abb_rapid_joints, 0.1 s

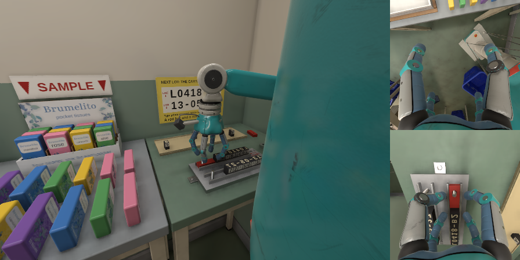R joints -6 65 -2 127 66 -98 114, 283 -431 53, 0 1 -100, 16 -99 0, 48, tips 0 -30 123, 31 0 123, 0 31 123, -31 0 123. L joints 89 55 -49 111 -71 110 -10, 378 179 345, 0 0 -100, 0 -100 0, 126, tips 0 73 123, 73 0 123, 0 -73 123, -73 0 123. Torso joints 502. Base. Head -60 22. Camera 123 -80 284, 47 -80 -37, -86 -51 0
T_ROB_R: MoveAbsJ [-5.7,65.2,-1.7,127.3,65.6,-98.1,113.5], vmax, fine, tool0;
T_ROB_R: g_MoveTo 48.5;
T_ROB_R: Set_thumb [0.0,-30.4,123.1];
T_ROB_R: Set_index [31.0,0.0,123.3];
T_ROB_R: Set_middle [0.0,31.5,123.3];
T_ROB_R: Set_ring [-31.2,0.0,123.0];
T_ROB_L: MoveAbsJ [89.0,54.7,-49.3,111.0,-71.1,110.3,-9.8], vmax, fine, tool0;
T_ROB_L: g_MoveTo 126.1;
T_ROB_L: Set_thumb [0.0,72.7,123.1];
T_ROB_L: Set_index [72.8,0.0,123.1];
T_ROB_L: Set_middle [0.0,-72.8,123.1];
T_ROB_L: Set_ring [-72.8,0.0,123.1];
Set_torso [502.0];
Set_base [0.0,0.0,0.0];
Set_head [-59.7,21.8];

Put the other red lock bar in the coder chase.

T_ROB_R: MoveAbsJ [-10.1,68.3,2.8,125.5,68.4,-95.6,104.1], vmax, fine, tool0;
T_ROB_R: g_MoveTo 47.8;
T_ROB_R: Set_thumb [0.0,-31.0,122.6];
T_ROB_R: Set_index [30.9,0.0,124.0];
T_ROB_R: Set_middle [0.0,30.4,123.1];
T_ROB_R: Set_ring [-30.8,0.0,123.1];
T_ROB_L: MoveAbsJ [89.0,54.7,-49.3,111.1,-71.1,110.3,-9.8], vmax, fine, tool0;
Set_base [-0.1,-0.1,0.0];
